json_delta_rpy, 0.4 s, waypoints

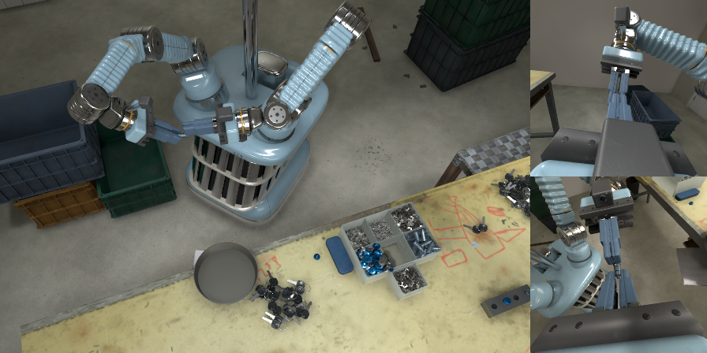R 471 85 127, -47 57 -67, 76 64 1, 11. L 445 114 147, 64 -77 -3, -77 -64 0, 1. Camera 942 622 1028, -46 -26 -85, -51 86 1

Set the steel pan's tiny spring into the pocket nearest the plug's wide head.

{"right": {"position": {"x": -0.2, "y": -0.3, "z": 0.5}, "rotation": {"roll": 0.1, "pitch": 0.1, "yaw": 0.1}, "grip": 0.09}, "left": {"position": {"x": 0.0, "y": 0.3, "z": -1.5}, "rotation": {"roll": 0.1, "pitch": 0.0, "yaw": 0.1}, "grip": 0.04}}
